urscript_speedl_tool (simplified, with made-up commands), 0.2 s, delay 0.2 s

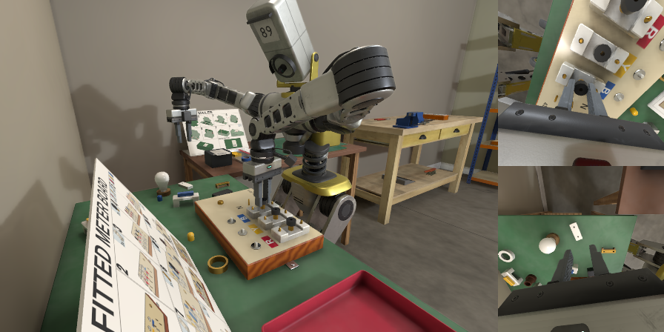R -267 181 978, 0 100 1, 73 0 68, 32. L 35 302 644, 0 100 0, -72 0 -69, 24. Base. Camera 1183, 0 29 96, 100 2 0

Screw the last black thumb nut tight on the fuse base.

right: speedl(in_tool([0.000, 0.000, 0.000, 0.00, 0.00, 0.00]), a=5)
right: rq_move(180)
left: speedl(in_tool([0.000, 0.000, 0.000, 0.00, 0.00, -0.13]), a=5)
left: rq_move(165)
set_base([0.000, 0.000, 0.00])
